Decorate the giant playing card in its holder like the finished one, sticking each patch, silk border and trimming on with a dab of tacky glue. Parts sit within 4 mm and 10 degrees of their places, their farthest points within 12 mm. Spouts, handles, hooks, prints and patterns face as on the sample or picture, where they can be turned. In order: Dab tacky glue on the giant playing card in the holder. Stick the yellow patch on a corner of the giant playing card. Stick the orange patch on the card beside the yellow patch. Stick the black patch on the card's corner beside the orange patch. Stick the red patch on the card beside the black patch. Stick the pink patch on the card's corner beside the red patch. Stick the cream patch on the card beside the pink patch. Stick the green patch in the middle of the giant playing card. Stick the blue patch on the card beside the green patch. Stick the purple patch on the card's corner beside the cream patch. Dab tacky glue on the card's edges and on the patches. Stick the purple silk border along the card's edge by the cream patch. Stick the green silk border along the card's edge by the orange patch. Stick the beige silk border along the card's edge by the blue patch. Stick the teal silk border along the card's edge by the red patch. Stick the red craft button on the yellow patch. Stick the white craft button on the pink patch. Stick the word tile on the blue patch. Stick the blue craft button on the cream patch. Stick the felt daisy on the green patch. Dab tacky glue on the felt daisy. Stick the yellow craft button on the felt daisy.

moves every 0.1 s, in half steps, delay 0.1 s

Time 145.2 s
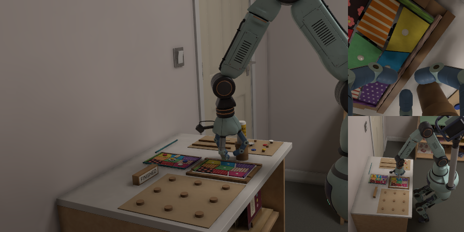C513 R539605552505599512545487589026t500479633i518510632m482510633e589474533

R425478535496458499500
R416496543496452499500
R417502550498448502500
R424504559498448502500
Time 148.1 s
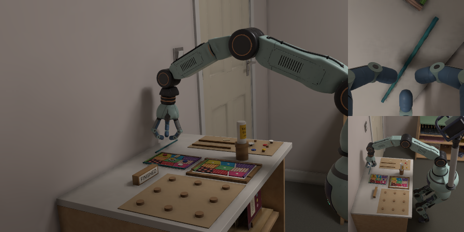C513 R486607613489599507413487548026t500479633i518511632m482511633e561515564

hold
R497518504
R495536507500498500500
R495542507
R496536503
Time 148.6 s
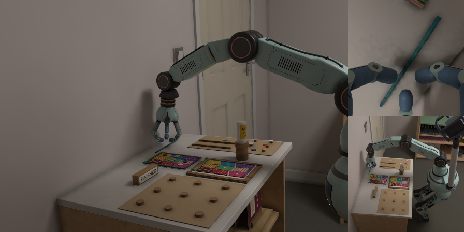C513 R485612614489599507413487548026t500479633i518511632m482511633e560519565

R498520502
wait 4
R500502500
Rt500499501
hold
hold
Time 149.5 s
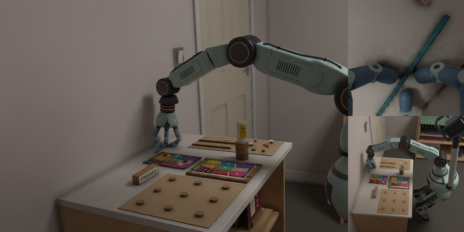C513 R485616614489599507413487548026t500479632i518511632m482511633e559521565

Rt500504501i496498500m504498500
hold
Rt500504500i496498500m504498500
Rt500504500i496497500m504497500
Ri496497500m504497500
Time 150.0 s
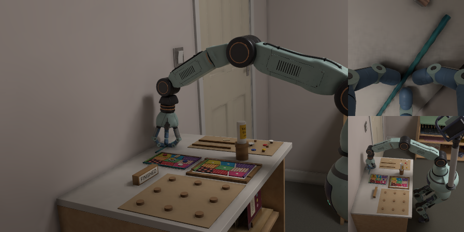C513 R485616614489599507413487548016t500484632i514508633m486508633e559521565

Rt500503500i496497500m504497500
Rt500504500i496498500m505498500
Rt500504500i495498500m505498500
Rt500499500i495498500m505497500
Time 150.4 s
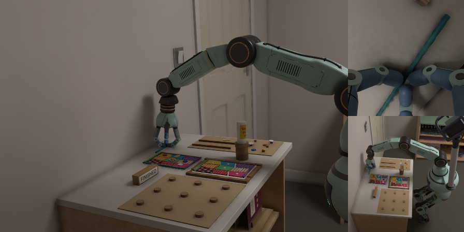C513 R485616614489599507413487548007t500488633i510506633m490506633e559521565

Ri495497500m505497500
Ri495496499m505496499
Rt500502499i499498498m502498498
Rt500503499i499499497
Rt500504499i498499497m502499497
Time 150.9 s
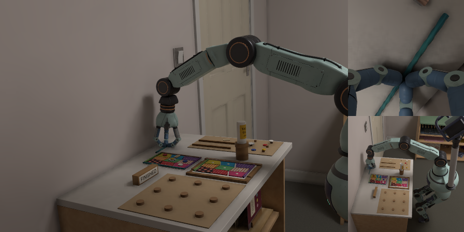C513 R485616614489599507413487548004t500486632i507505632m493504633e559521565

hold
Ri498498499
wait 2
R500488500
R502470498
R507442493500504500500
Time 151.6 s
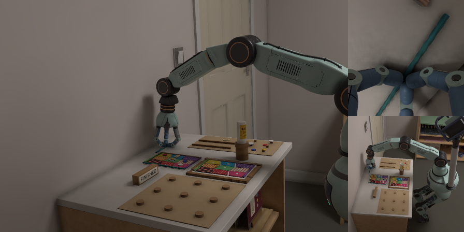C513 R485615614489599507413487548004t500487633i507505633m493505633e559520565

R513426479500510500500
R523440451498524498500
R534468424498538498500
R542486411498544498500
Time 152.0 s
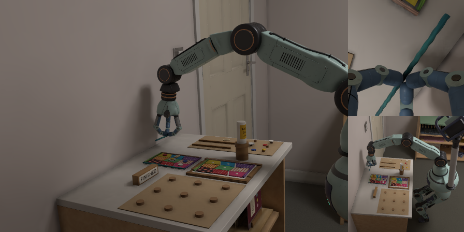C513 R489602607490599508420487559004t500487633i507505633m493505633e565504558

R544496407499546496500
R544500407499548496500
R542500407498548498500
R543500405500548498500
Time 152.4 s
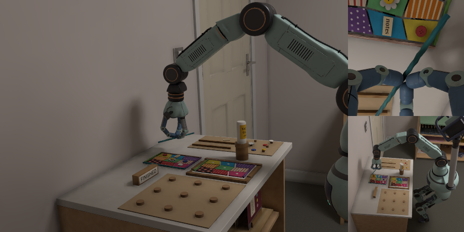C513 R498600587494599510444488582004t500487633i507505633m493505633e570492547

R542502407500548498500
R544502407500550498500
R544500407500548498500
R542500407502548498500
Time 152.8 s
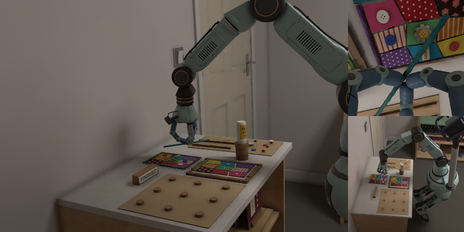C513 R508601567499599512477488596004t500487633i507505633m493505633e575484538

R542500407502548498500
R542500409502548498500
R542502407504548501500
R542502407504548501500
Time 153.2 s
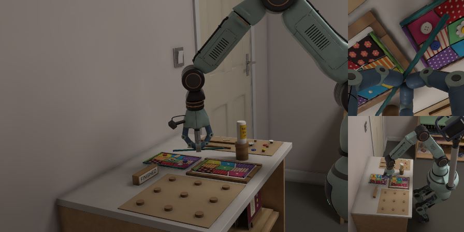C513 R516600549503599514507486599004t500487633i507505633m493505633e579480532

R542504407504548501500
R537522418504542501500
R531540433504534501500
R517548462502520498500
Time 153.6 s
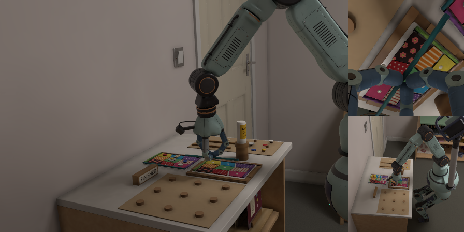C513 R526604528507598516542482589004t500487633i507505633m493505633e580478523

R508546485500510498500
R502532498
R502520502498500502500
R502510502
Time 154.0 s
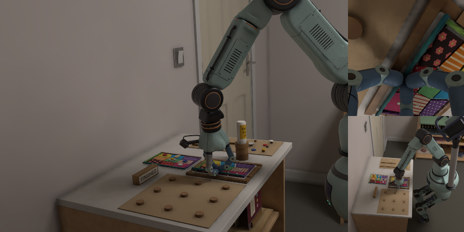C513 R528612525509598516548481586004t500487633i507505633m493505633e575482522

R501504504
hold
hold
hold
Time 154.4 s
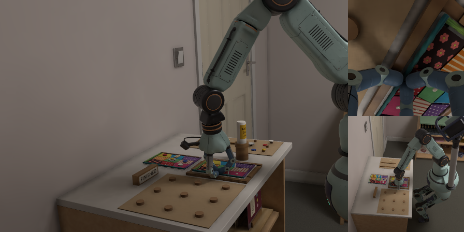C513 R528613525508598516548482586004t500487633i507505633m493505633e575482523

Rt500502499i499499499m501498499
Rt500499499i503501499m497501499
Rt500496500i508503500m492503500
Rt500495500i509504500m491504500
hold
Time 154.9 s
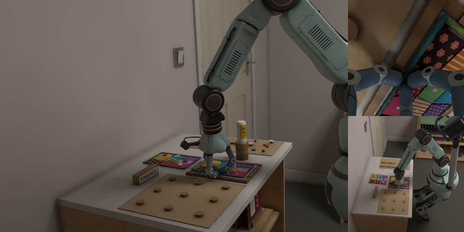C513 R528613525508598516548482586013t500484633i512507632m488507632e575482523

Rt500497500
hold
Rt500498500
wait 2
R500488498
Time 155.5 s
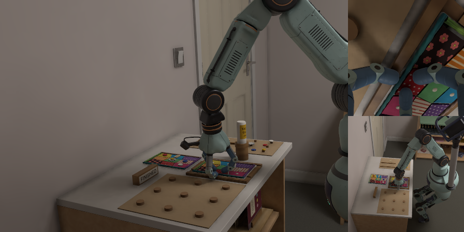C513 R528613525508598516548482586021t500481632i516509632m484509633e575482523

R498472498500498498500t500499501
R497454508498486498500t500500501
R495448522497472496500t500501500
R495464542493454491500
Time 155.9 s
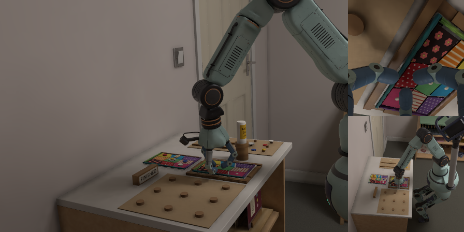C513 R527606526508598516541482589021t500481633i516509632m484509633e581478524

R492486558489438489500
R492500563489432489500
R493502566489430489500
R493500566489428491500
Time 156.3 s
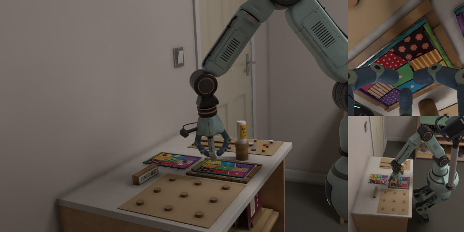C513 R526603538510599513497488599021t500481633i516509632m484509633e581478529

R493500566489428491500
R494500564489428491500
R491500565489426492500
R494502564489428492500
